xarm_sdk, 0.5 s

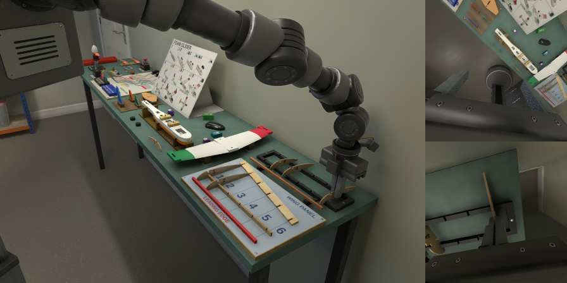R 501 -637 24, -1 0 -100, -50 -86 1, 2. L 624 201 453, 0 0 -100, 0 -100 0, 110. Base. Camera -276 -668 548, 78 42 -46, 47 -88 0
right.set_servo_cartesian([501.5, -636.9, 24.1, 179.7, 0.2, -30.2])
right.set_gripper_position(13)
left.set_servo_cartesian([623.9, 200.5, 453.3, -180.0, 0.1, 0.0])
left.set_gripper_position(850)
base.move(0.0, 0.0, 0.0)

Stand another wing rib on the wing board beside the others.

right.set_servo_cartesian([493.7, -620.5, 67.3, 179.7, 0.2, -30.2])
right.set_gripper_position(0)
left.set_servo_cartesian([624.2, 200.7, 453.1, -180.0, 0.1, 0.0])
base.move(-0.2, 0.0, 0.0)
